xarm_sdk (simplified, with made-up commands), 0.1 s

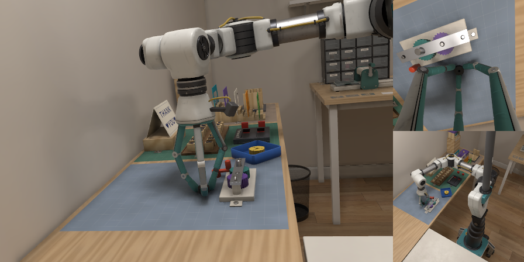R 513 123 15, 0 0 -100, 72 70 0, 23, tips 0 -16 200, 16 10 200, -16 10 200. Camera 339 811 311, 24 -94 -23, -97 -22 -12
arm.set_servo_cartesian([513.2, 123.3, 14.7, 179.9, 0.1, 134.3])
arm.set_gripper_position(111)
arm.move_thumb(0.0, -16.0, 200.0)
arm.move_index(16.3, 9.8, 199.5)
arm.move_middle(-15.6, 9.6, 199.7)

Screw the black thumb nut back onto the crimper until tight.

arm.set_servo_cartesian([513.1, 123.3, 14.4, 180.0, 0.0, 134.3])
arm.set_gripper_position(31)
arm.move_thumb(0.0, -7.7, 197.0)
arm.move_index(5.8, 3.3, 196.0)
arm.move_middle(-5.7, 3.1, 196.1)
